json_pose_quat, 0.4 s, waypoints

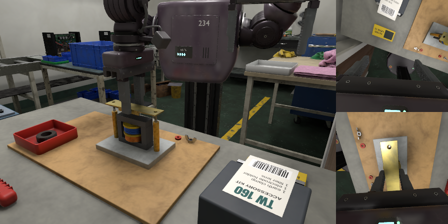R 496 -49 120, 0 0 -100, 97 -22 0, 33. L 451 211 250, 0 0 -100, 0 -100 0, 110. Base. Camera 916 186 288, -88 -32 -36, -34 94 -1
{"right": {"position": [0.496, -0.049, 0.120], "rotation": [0.000, 0.782, 0.623, -0.001], "gripper": 0.033}, "left": {"position": [0.451, 0.211, 0.250], "rotation": [0.000, 1.000, 0.000, -0.002], "gripper": 0.110}, "base": [0.000, 0.000, 0.000]}

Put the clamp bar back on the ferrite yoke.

{"right": {"position": [0.496, -0.049, 0.117], "rotation": [0.001, 0.782, 0.623, -0.001], "gripper": 0.000}, "left": {"position": [0.451, 0.211, 0.251], "rotation": [0.000, 1.000, 0.000, -0.001]}}
